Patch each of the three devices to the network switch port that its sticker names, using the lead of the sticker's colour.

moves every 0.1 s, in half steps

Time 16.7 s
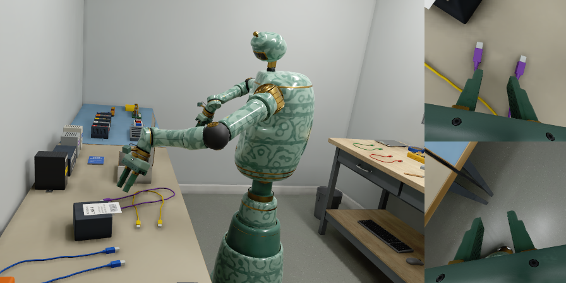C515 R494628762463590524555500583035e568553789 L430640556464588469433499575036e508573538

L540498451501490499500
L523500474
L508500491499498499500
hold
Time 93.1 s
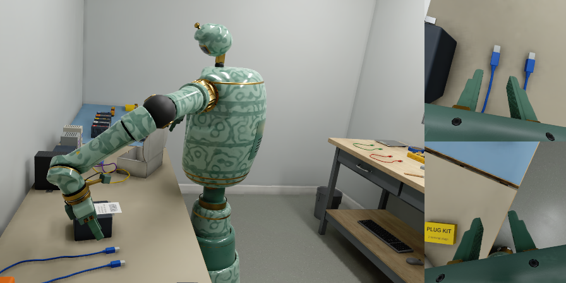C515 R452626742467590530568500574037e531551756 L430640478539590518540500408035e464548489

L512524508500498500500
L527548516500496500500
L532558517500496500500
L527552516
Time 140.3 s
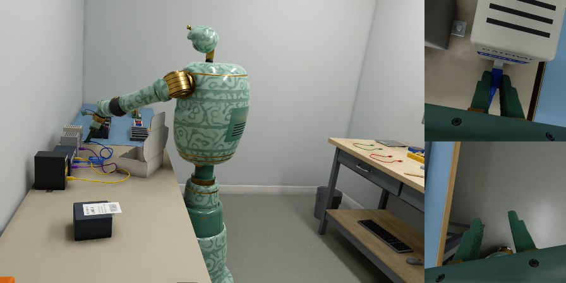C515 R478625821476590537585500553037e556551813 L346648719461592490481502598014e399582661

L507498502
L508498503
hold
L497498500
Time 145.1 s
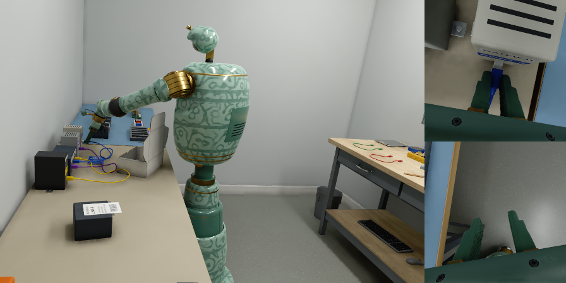C515 R477625821476590537585500553037e556551814 L346648719461592491481502598014e399582661

hold
L501498501
L520496504
L538492501
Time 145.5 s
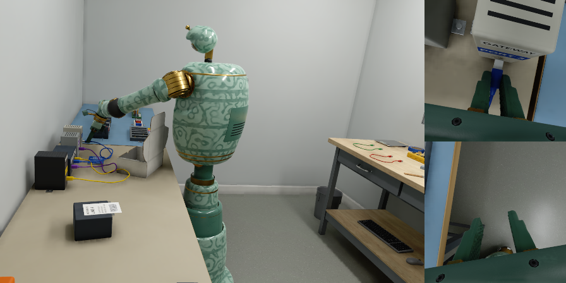C515 R476626821477590537585500553037e556551814 L348648720459591491481501598014e399583660

L550488490e495504467
L549480477
L545474466
L539472460501500499500
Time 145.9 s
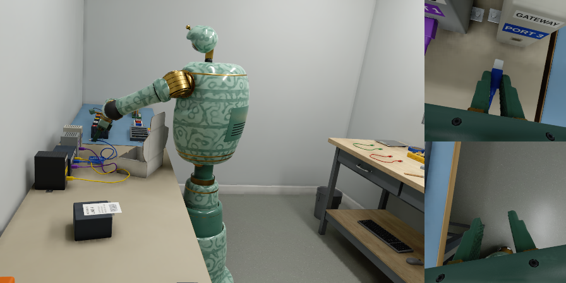C515 R477626821477590537585500553037e556551814 L357644716459591492481501598014e397584651

L533474465
L521482479
hold
hold
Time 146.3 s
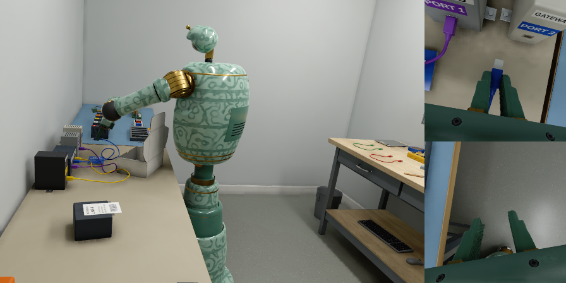C515 R477626821477590537585500553037e556551814 L361641711459591492481500598014e396584644

hold
L486508518
L472516535
L463520546499500501500
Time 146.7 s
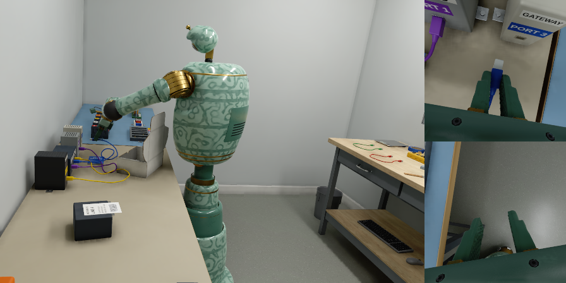C515 R477625821477590537585500553037e556551814 L359643714460591492481501598014e397584649

L459520542499500501500
L460522525
L463522506
L469514498
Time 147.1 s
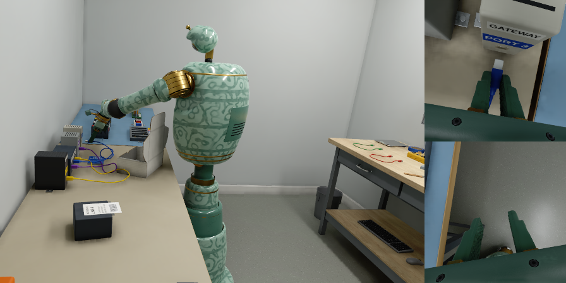C515 R477626821477590537585500553037e556551814 L350648720460591491481502598014e399583659

L475504496
L485500498
hold
hold
hold
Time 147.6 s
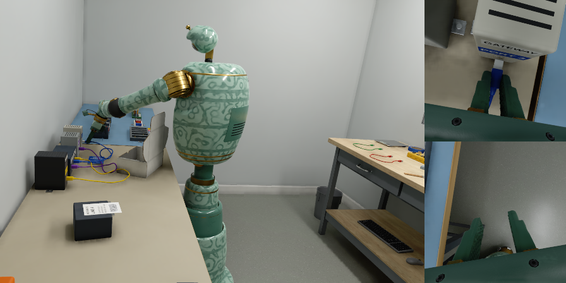C515 R477626821477590537585500553037e556551814 L347648719459591491481501598014e399583660

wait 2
L499500499
L495500497
L492498497
L493498498
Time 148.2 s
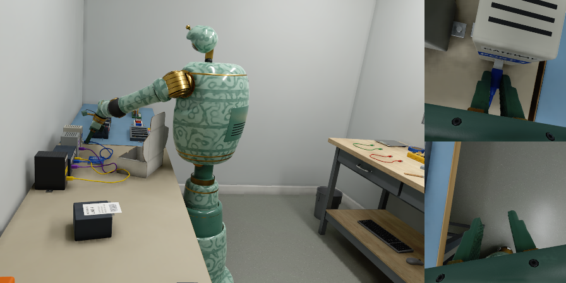C515 R477626821477590537585500553037e556551814 L346649719459591491481501598014e399583660

L493498498
L492498497
L490498498
L489498497
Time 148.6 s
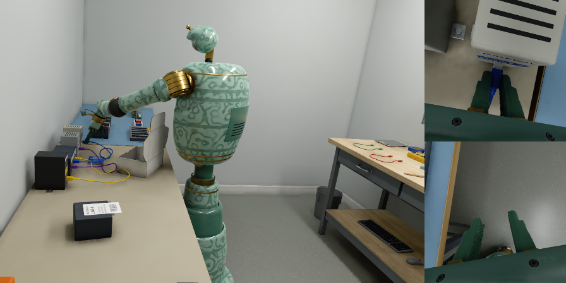C515 R477626821477590537585500553037e556551814 L345648719460591491481502598014e399582661

hold
hold
L493498498
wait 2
L487500498
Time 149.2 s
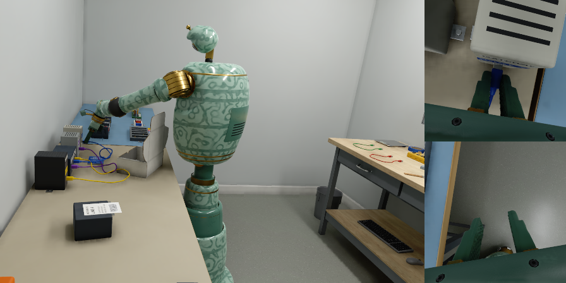C515 R477626821477590537585500553037e556551814 L345648719460591491481502598014e399582661

L480500496
L475500496500500506500
L471500494
hold
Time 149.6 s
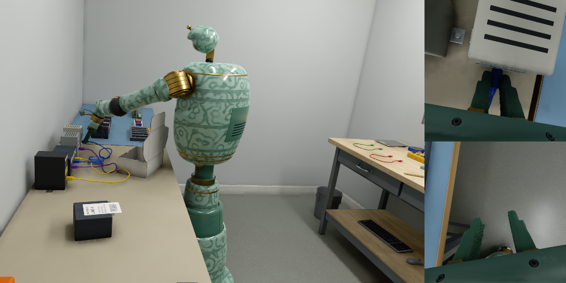C515 R478625821476590537585500553037e556551814 L343649718460591490481502598014e399582662

hold
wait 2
L493498498500500503500
L503498500501500501500
L506498500
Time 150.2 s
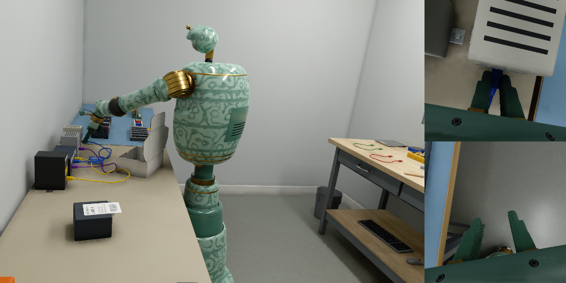C515 R477626821477590537585500553037e556551814 L343649718460591490481502598014e399582661

hold
hold
hold
L503498500
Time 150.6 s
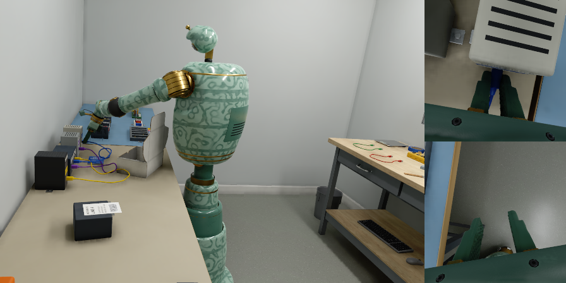C515 R477626821477590537585500553037e556551814 L343649718459591491481501598014e399582661

L500498500500500500512
hold
hold
hold
L503494500
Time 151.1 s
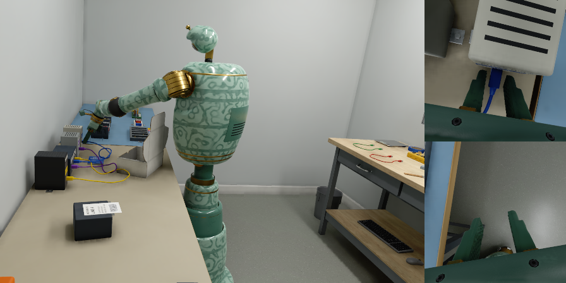C515 R477626821477590537585500553037e556551814 L344648718459591491481501598026e399582661

L514470501e488490487
L527442503500504500503
L536422495500516500500
L539416487500526500503
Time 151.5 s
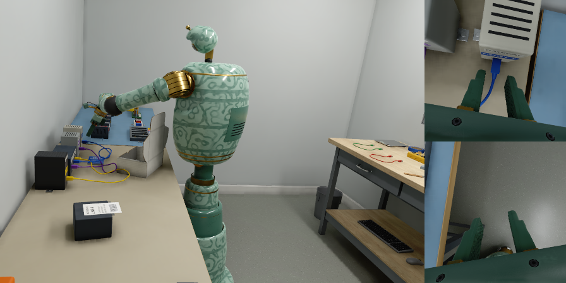C515 R477626821477590537585500553037e556551814 L348638719459591493485501599029e396580655

L537428478499534499500
L530444473499538499500
L529460469499538501500
L532472464499538501503
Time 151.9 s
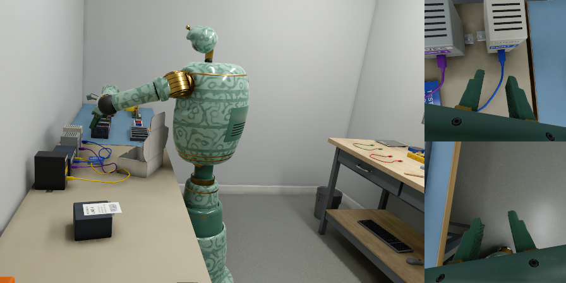C515 R477626821477590537585500553037e556551814 L355625713458591505514501599035e393577641

L535480461500540500500
L537484457500540500500
L538488455500540500500
L541494453499540499500
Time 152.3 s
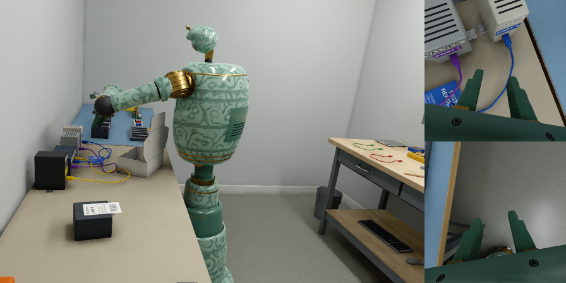C515 R477626821477590537585500553037e556551814 L362623705461591516538501592035e393575625

L543496452499538499500
L544498450500538500500
L544498450500540500500
L546500449500540500500
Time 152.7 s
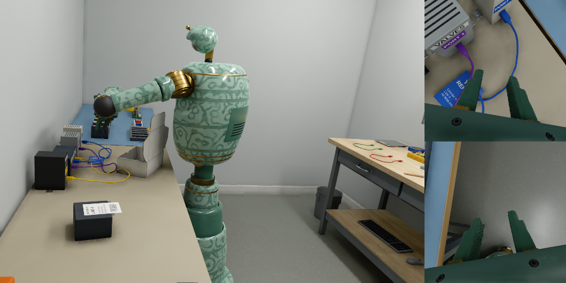C515 R477626821477590537585500553037e556551814 L370622695467591526562501578035e397572609

L546500449500540500500
L546500449500538500500
L543500449500538500500
L544500450500538500500
